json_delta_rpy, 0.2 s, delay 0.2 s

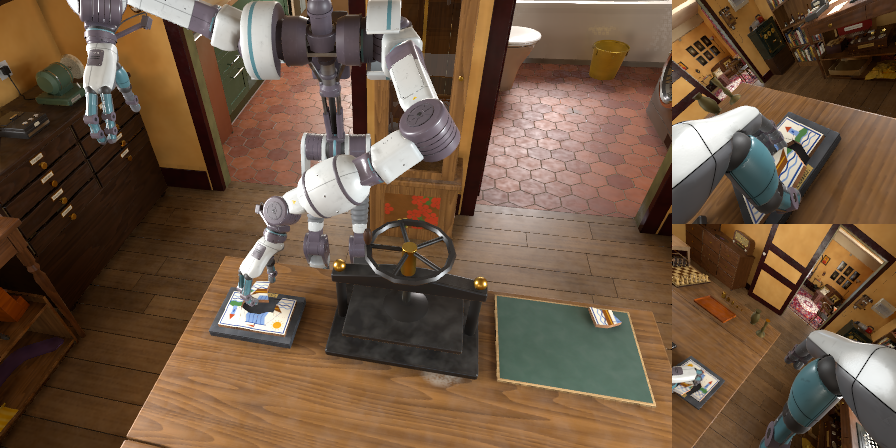R 561 -408 580, 0 0 -100, 100 0 0, 119, tips 21 -14 152, 30 130 154, 6 130 155. L 627 -139 72, 1 0 -100, -86 51 0, 67, tips 22 -15 153, 30 -103 154, 6 -101 154. Base. Camera 1468 242 1098, -73 -13 -67, -12 99 -6

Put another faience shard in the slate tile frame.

{"left": {"position": {"x": 1.8, "y": -1.6, "z": -0.8}, "rotation": {"roll": 0.4, "pitch": 0.0, "yaw": -0.4}, "grip": 0.44}}
